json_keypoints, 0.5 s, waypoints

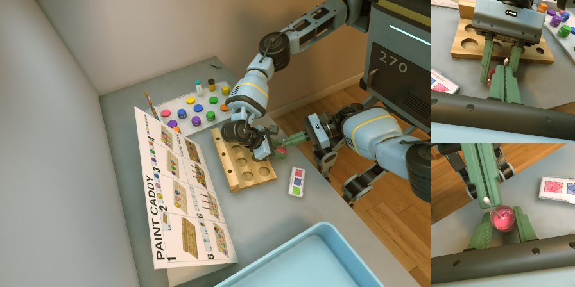R 468 -55 20, -71 27 -65, 36 93 -1, 35. L 451 -55 58, 84 -31 -44, -35 -94 0, 1. Base. Camera 818 270 683, -19 -56 -80, -90 43 -8
{"right": {"points": [553.3, -87.2, 98.0, 458.1, -80.3, 20.2, 478.0, -29.1, 19.9]}, "left": {"points": [350.0, -16.9, 110.8, 447.3, -64.5, 58.1, 454.7, -44.6, 58.2]}, "base": [0.0, 0.0, 0.000]}

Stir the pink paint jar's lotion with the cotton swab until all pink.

{"right": {"points": [553.5, -87.0, 97.8, 459.0, -78.4, 20.0, 477.5, -30.7, 19.6]}, "left": {"points": [351.8, -6.1, 110.6, 449.3, -53.1, 57.7, 456.3, -34.3, 57.8]}, "base": [0.1, -0.1, 0.000]}
